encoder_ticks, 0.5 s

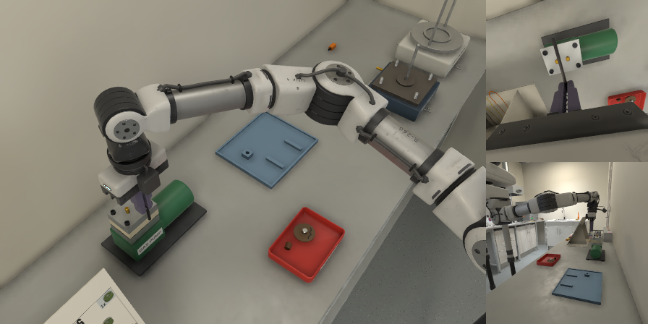R joints 17 99 -84 76 98 -98 64, 796 221 180, -1 0 -100, -7 -100 0, 4. Torso joints 612. Base. Camera 379 533 866, 36 -55 -75, -82 -57 3
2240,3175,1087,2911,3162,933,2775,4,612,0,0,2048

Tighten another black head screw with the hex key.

2228,3179,1093,2865,3153,919,2202,0,611,0,0,2048
